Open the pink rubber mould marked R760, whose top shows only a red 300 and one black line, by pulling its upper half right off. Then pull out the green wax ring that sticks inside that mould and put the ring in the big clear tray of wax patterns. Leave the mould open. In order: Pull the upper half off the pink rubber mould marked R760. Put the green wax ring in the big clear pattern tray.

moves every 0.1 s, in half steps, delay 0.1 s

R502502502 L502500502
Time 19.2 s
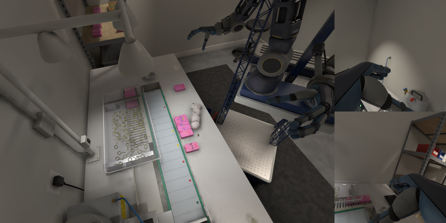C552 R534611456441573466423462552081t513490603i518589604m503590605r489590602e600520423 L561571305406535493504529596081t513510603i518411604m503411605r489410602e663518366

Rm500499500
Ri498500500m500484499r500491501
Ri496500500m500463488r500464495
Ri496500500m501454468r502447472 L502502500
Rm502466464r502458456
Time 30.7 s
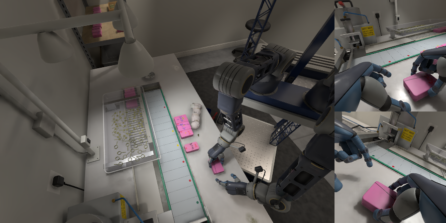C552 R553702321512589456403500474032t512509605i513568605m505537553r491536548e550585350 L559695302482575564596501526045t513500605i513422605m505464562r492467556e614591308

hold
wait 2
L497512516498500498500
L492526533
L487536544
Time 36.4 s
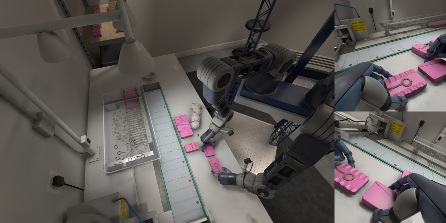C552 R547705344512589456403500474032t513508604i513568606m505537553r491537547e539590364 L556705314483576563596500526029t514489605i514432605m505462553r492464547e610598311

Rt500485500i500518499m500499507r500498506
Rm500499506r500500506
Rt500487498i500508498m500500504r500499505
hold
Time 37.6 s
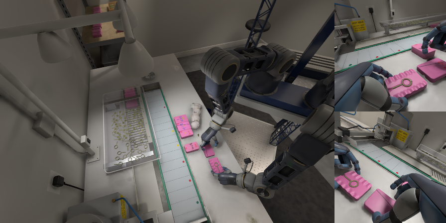C552 R548697341515590459408498462036t513505598i513572596m505536562r492534555e541581364 L556705314483576563596500526033t514492605i513430605m505462553r492464547e610597311

R508496479503464507500t499502499i500496498m500501500r500499500 Lt499509500m500500505
R508500481503464507500t501514495i502485493m500500498r500500498 L502500500t499505500i499495500m500500505r500501505
R506502479503464507500t500499497i500501497m501500500r501500500 Li499500500m500500505r500501504
R506502479505464507500t500501500i500500499m500499500r500501500 Lr500501504
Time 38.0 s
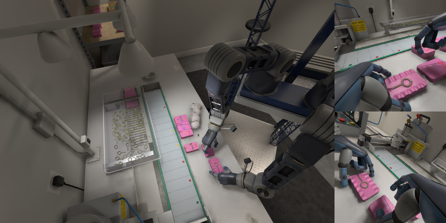C552 R549696337521592467421495439026t513512596i513565594m505537562r492534555e544577362 L556705314483576563596500526047t513501605i513420606m505463558r492466552e610597311

R508502481505464507500t500492497i499509499m500500501r500500501 Lt500499500m500500503r500500502
R508504479503464507500
R508504479503464507500t500497498 Lm500500501
R508504479503464507500 L502500498
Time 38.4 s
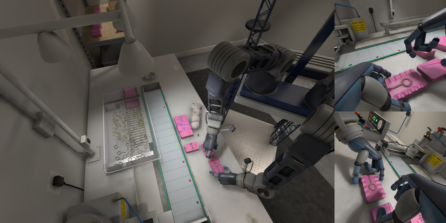C552 R551697332524594477444494418032t513509592i513570592m505536562r492534555e546576360 L556705314483576563596500526045t513500605i512421606m505463562r492466555e610597311

R508502479505464505500 L505496487
R508502479505464505500 L509494475
R508502479503464507500 L510490471
R508504479503464507500 L509490473
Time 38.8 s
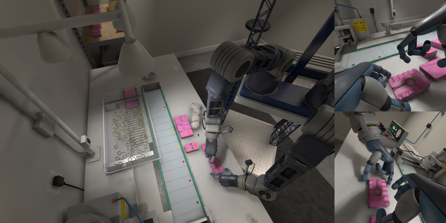C552 R552697328525596487468495405033t513508592i513571592m505536562r492534555e548574358 L557704310483576563596500526045t513500605i512421606m505463562r492466555e611597310

R508504479503464507500 L505494483
R510504480503464507500
R510502480505464507500
R508504479505464507500 L502500502
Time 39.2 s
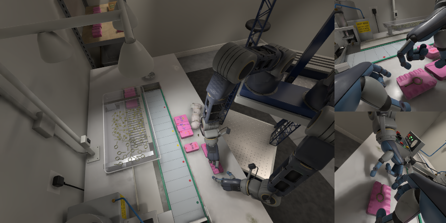C552 R554698324523597494492496400033t513508592i513571592m505536562r492534555e549574356 L558703307483576563596500526045t513500605i512421606m505463562r492466555e612597309

R508508479503466507500
R509512483503470505500
R507518487503476505500
R506522491501484504500
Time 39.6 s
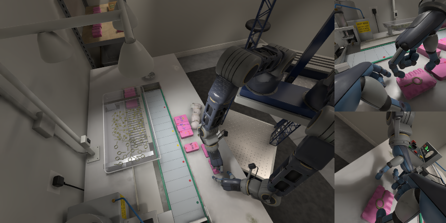C552 R555699319519598502517499401033t513508592i513571592m505536562r492534555e551575353 L558703307483576563596500526045t513500605i512421606m505463562r492466555e612597309

R505516497
R502506500500498500500
hold
hold
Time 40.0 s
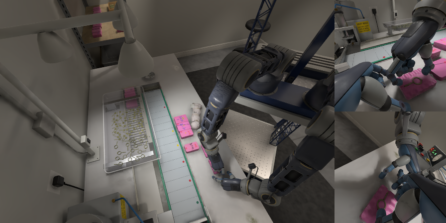C552 R556702318517598504524500403033t513508592i513571592m505536562r492534555e552578351 L558703307483576563596500526045t513500605i512421606m505463562r492466555e612597309

R504506503
R504514503
R504516503
R502514502
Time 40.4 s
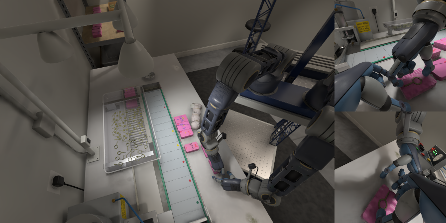C552 R556704318517598505524500403033t513508592i513571592m505536562r492534555e551579351 L558703307483576563596500526045t513500605i512421606m505463562r492466555e612597309

R500510500
R500510500
hold
hold
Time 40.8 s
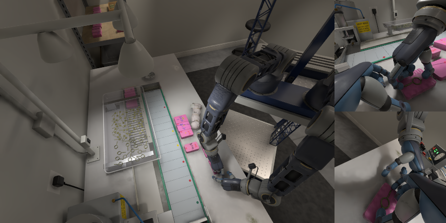C552 R556705318517598505524500403033t514509591i513571592m505536562r492534555e551581350 L558703307483576563596500526045t513500605i512421606m505463562r492466555e612597309

Rt499504499i500494499
Rt499505499
hold
Rt500506500i501495500
Ri500500501
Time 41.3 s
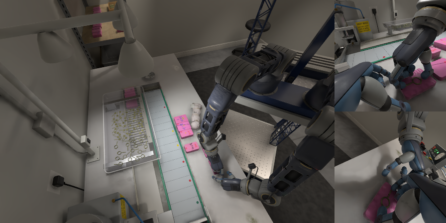C552 R556706319517598505524501403027t514512590i513566591m505536562r492534555e551581350 L558703307483576563596500526045t513500605i512421606m505463562r492466555e612597309

Ri500501500
Rt499500500i500499500
Ri500497500m500500499
Rt499501500i500496500m500500497r500500498
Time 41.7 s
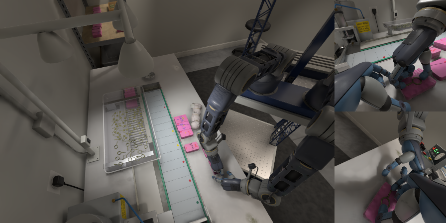C552 R556706318517598504524500403024t514514590i513565591m505537562r492534555e551581350 L558703307483576563596500526045t513500605i512421606m505463562r492466555e612597309

Ri500496500
Rm500500497r500500497
Rm500500497
hold
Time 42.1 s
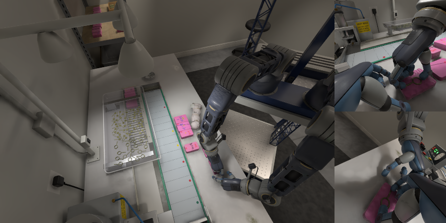C552 R556706318517598504524500403024t514514590i513564591m505537558r492534552e551581350 L558703307483576563596500526045t513500605i512421606m505463562r492466555e612597309

Rt500504499i501495499r500501498
R501510504500502500500t500507499i501492498m500501498
R501512504t500510498i502489497r500500498
R503512505m500500498r500500498
Rm500500498
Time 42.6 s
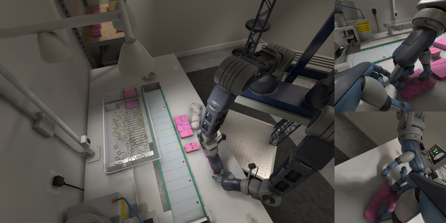C552 R556706318517598504523500403024t514514590i514565591m505537555r492535550e550582350 L558703307483576563596500526045t513500605i512421606m505463562r492466555e612597309

R503512505498500500500r500501498
R503510505494500499500
R503508505492500498500
R504508503492500498500
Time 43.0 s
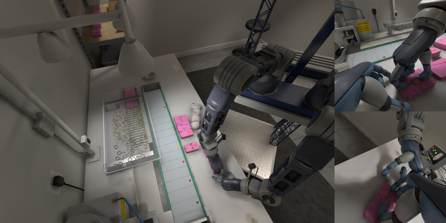C552 R556706318517599502523498403024t514515590i514565591m505537554r492535548e550582351 L558703307483576563596500526045t513500605i512421606m505463562r492466555e612597309

R502506502493500497500
R502506502491500496500
R504506503488500498500e491512504
R504504503488500498500
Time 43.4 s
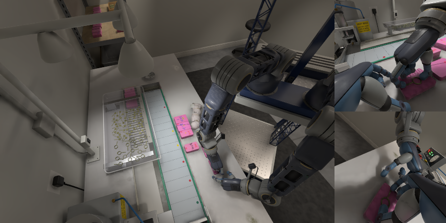C552 R556705318519598496523491403024t514515590i514565592m505537554r492535548e548583353 L558703307483576563596500526045t513500605i512421606m505463562r492466555e612597309

R502504502491500496500
R502504502491500496500
R502504502490500498500
R502504502488500498500
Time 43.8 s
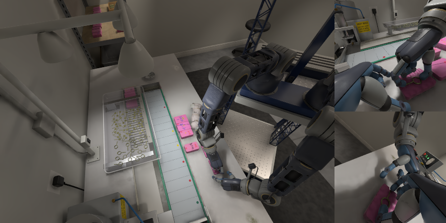C552 R556705318520597490523486404024t514515590i514565592m505537554r492535548e546584354 L558703307483576563596500526045t513500605i512421606m505463562r492466555e612597309

R502502502489500496500
R502502502491498496500
R504504501494492499500
R504504501496486499500
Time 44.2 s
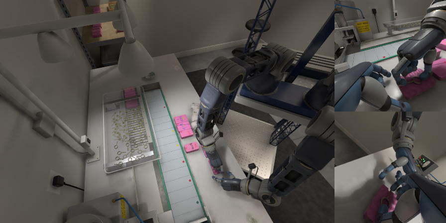C552 R556704318522596484523479405024t514515590i514565592m505537554r492535548e544586356 L558703307483576563596500526045t513500605i512421606m505463562r492466555e612597309

R504504501498482500500
R504504503498480500500
R504506503498476500500
R504506503500476500500
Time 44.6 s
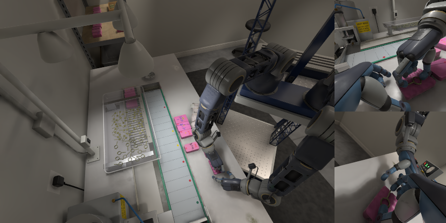C552 R556704318524596485534478409024t514515590i514565592m505537554r492535548e545587355 L558703307483576563596500526045t513500605i512421606m505463562r492466555e612597309

R504504503500476500500
R504504503500478498500
R504506503500486498500
hold
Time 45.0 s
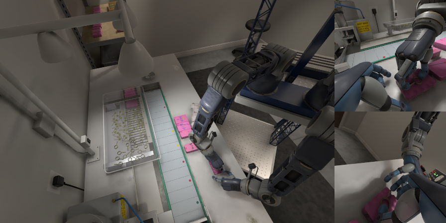C552 R557704318526596490549478416024t514515590i514565592m505537554r492535548e547588352 L558703307483576563596500526045t513500605i512421606m505463562r492466555e612597309

hold
R502500500500500500500
hold
hold
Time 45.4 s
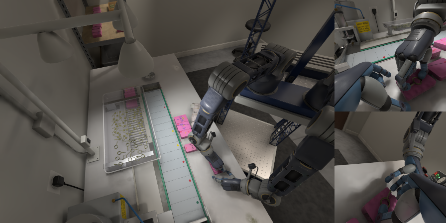C552 R557704318526596491551478417024t514515590i514565592m505537554r492535548e547588352 L558703307483576563596500526045t513500605i512421606m505463562r492466555e612597309

hold
Rt501508499i501490497m500500499r500501499
Rt500503500i500496499
Rt500499500i500501500m500500501r500499500
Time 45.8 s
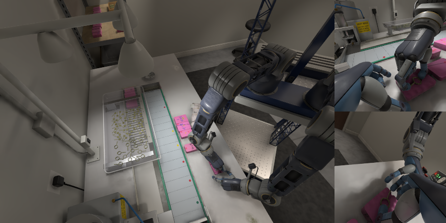C552 R557704318526596491551478417024t514514591i514564592m505537553r492536547e547588352 L558703307483576563596500526045t513500605i512421606m505463562r492466555e612596309

Rt499498500i500503500m500500501r500499501
Rt498495501i500506500
Rt499493502i499506501m500499503r500499503
Rt499492502m500500505r500499505
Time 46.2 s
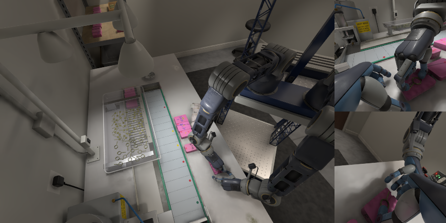C552 R557704318526596491551478417028t513513591i513568592m505537554r492535548e547588352 L558703307483576563596500526045t513500605i512421606m505463562r492466555e612596309

Rt499492502m500500505
Rt499493501m500500505r500500504
Rt499493501r500500503
R501502506498500500500
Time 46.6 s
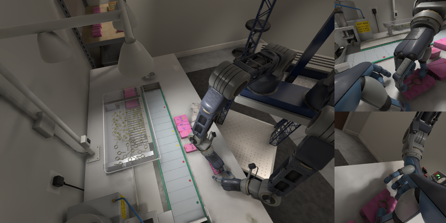C552 R557704318526596491551478417032t513509592i513571593m505537560r492534553e547587352 L558703307483576563596500526045t513500605i512421606m505463562r492466555e612597309

R501498506t499493501m500500501
R501494504m500500501r500500501
R502490502
R502488502t499500500
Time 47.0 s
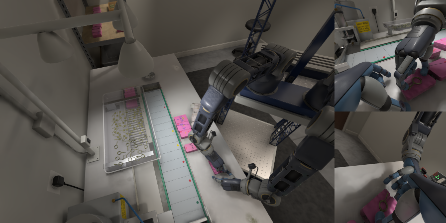C552 R557702319526596490551478417039t512503593i513571593m505537562r492534555e547586352 L558703307483576563596500526045t513500605i512421606m505463562r492466555e612597309

R500490500t500504499
R500496500t501505499
hold
hold
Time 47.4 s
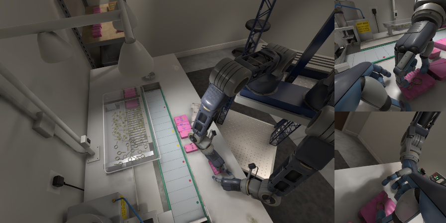C552 R557701319526596490551477417035t512507592i513571593m505537562r492534555e547585353 L558703307483576563596500526045t513500605i512421606m505463562r492466555e612596309

R502502500500506500500t501508499i501490499
R502502500502516498500t501512499i501488499
R502502500504526499500t501511499
R502504500505532497500t501508499i501494499
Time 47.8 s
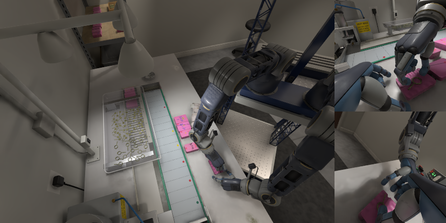C552 R557701318526596489541478411019t514518591i514560592m505537562r492534555e547584354 L558703307483576563596500526045t513500605i512421606m505463562r492466555e612597309

R504504501505534497500t501507499i501494499
R504504499507536497500i501495500
R502504498507536497500t500501500i500497500
R502504498505536497500t500503497i502490496m500500498r500500498
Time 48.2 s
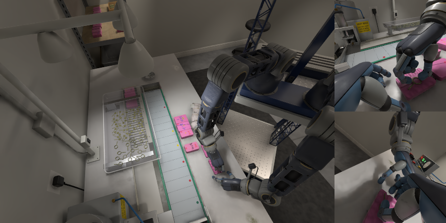C552 R557702318525596486516482403009t515524591i515554592m505537562r492534555e546583356 L558703307483576563596500526045t513500605i512421606m505463562r492466555e612597309

R504502499505536497500t500501500i500499500m500500501r500499500
R504502499506536499500t500505498i501494498m500500499r500500499
R502504498506536499500t500499501i499504502m500500501r500500501
R504504499507536497500
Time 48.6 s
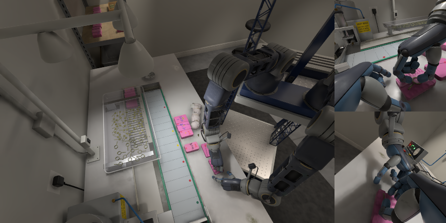C552 R558702317523596484492486401003t515527589i516549590m505537562r492534554e546582356 L558703307483576563596500526045t513500605i512421606m505463562r492466555e612597309

R504504501505536497500
R502504500505536497500
R502504498507536497500
R504504499507536497500
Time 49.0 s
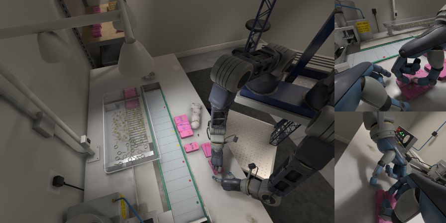C552 R558703317521596482466490407008t514525590i515553592m505537562r492534555e548582353 L558703307483576563596500526045t513500605i512421606m505463562r492466555e612597309

R504504499504536499500
R504504499504536499500
R502504498507536497500
R502504498507536497500
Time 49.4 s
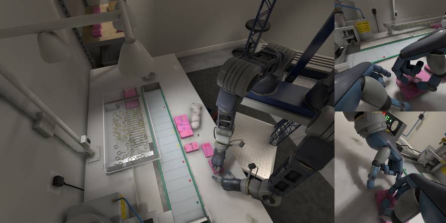C552 R558704317518596481442495419008t515525590i515553592m505537562r492534555e552581349 L558703307483576563596500526045t513500605i512421606m505463562r492466555e612597309

R502504498507536497500
R504502499504532499500 L502502502
R504502499504526499500 L498506510506500501500
R502502500502518498500 L497508518511500504500
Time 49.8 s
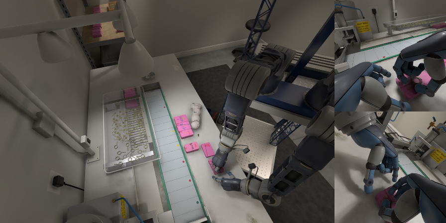C552 R558704316515597481423499436008t515525590i515553592m505537562r492534555e557581344 L558703307483575563596500526045t513500605i512421606m505463562r492466555e612597309

L496512522511500504500
R502502502500502500500 L493512523
L495508517
hold
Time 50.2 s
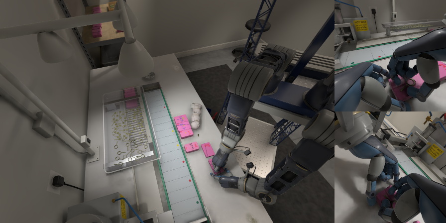C552 R559704316515597481420500440008t515525590i515553592m505537562r492534555e559580342 L556705312482571568596500526045t513500605i512421606m505463562r492466555e612600309

R500500500
hold
L502500500t500496500i500504500
hold
Li500504500
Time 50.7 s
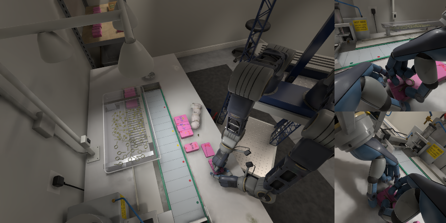C552 R559704316515597481420500440008t515525590i515553592m505537562r492534555e559580342 L556705312482571568596500526042t513498605i512423606m505463562r492466555e611600309

Lt500497500i500504500
Lt500497500i500504500
Li500504500
Lt500497500i500504500
Li500504500
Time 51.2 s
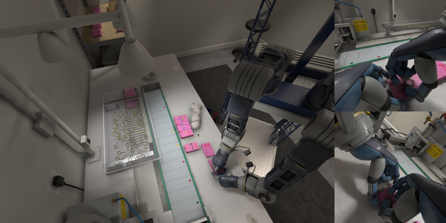C552 R558704316515597481420500440008t515525590i515553592m505537562r492534555e559580342 L556705312482571568596500526035t513494605i512429606m505463562r492466555e612600309

Lt500502500i500504500
Lt500495500i501506500m500500499
Lt500486499i501513498m500500497r500500498
Lt501478498i502518497
Lm500500497r500500498
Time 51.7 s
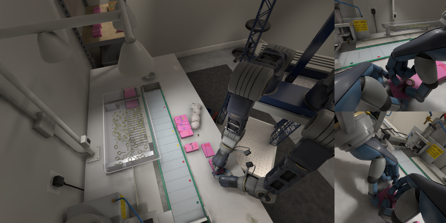C552 R558704316515597481420500440008t515525590i515553592m505537562r492534555e559580342 L556705312482571568596500526031t513492605i513433605m505463560r492466554e612600309

Lt501477496i502520496m500500497r500500498
Lr500500498
Lt502479497m500500497r500500498
hold
R502502502 Lt502480497i502521496m500500498r500500498
R500506502502502500500 L502504500m500500498r500500498
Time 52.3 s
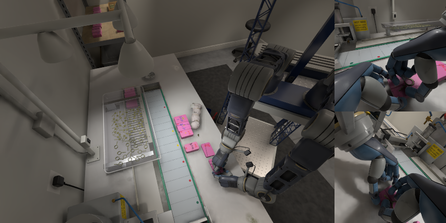C552 R558704316515597481420500440008t515525590i515553592m505537562r492534555e559581342 L556705312482571568596500526029t513490605i513433605m505463555r492466551e612600309

R500510502 L502506500
R500512500 L502506502i502520496m500499498r500499498
R502512500
hold
